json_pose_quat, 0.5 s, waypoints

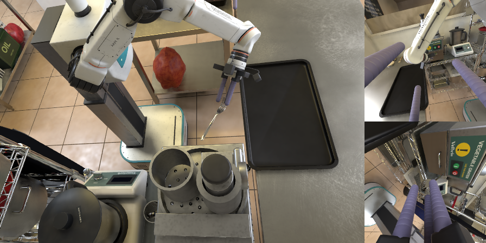R 566 -286 173, -37 -72 -59, 50 -69 52, 29. L 601 75 359, -7 -100 -7, -100 7 3, 116. Camera 567 -784 940, -18 47 -86, 98 3 -19
{"right": {"position": [0.566, -0.286, 0.173], "rotation": [0.355, 0.874, 0.173, -0.284], "gripper": 0.029}, "left": {"position": [0.601, 0.075, 0.359], "rotation": [0.504, 0.506, -0.528, 0.460], "gripper": 0.116}}

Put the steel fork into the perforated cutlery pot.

{"right": {"position": [0.468, -0.345, 0.194], "rotation": [0.273, 0.902, -0.118, -0.313], "gripper": 0.021}}
